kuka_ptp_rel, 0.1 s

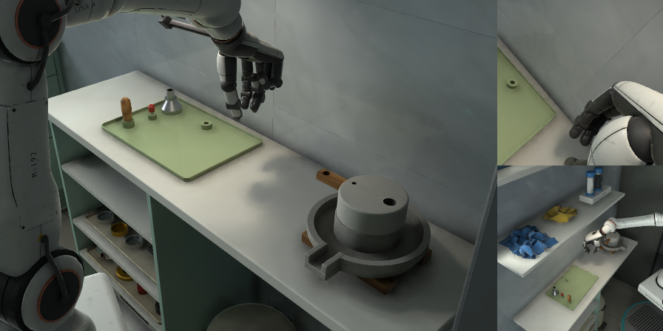R joints -35 4 104 -13 41 -10, 541 357 178, 1 -2 -100, 82 57 -1, 29, tips 21 42 176, 33 92 178, 9 92 178, -14 57 94, -30 56 85. Torso joints 452. Camera 92 -652 728, 35 77 -53, 91 -42 0

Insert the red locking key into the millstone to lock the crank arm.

PTP_REL {A1 -2.01, A2 1.49, A3 -1.64, A4 0.07, A5 0.13, A6 0.14}
GRIP(29.1)
